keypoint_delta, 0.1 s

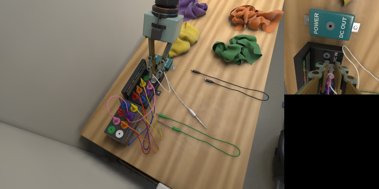R -23 555 408, -21 91 -35, 88 3 -47, 16. Base. Camera 615, -13 87 48, 99 14 0

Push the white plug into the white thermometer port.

R500500500492499504507500496 B500500500
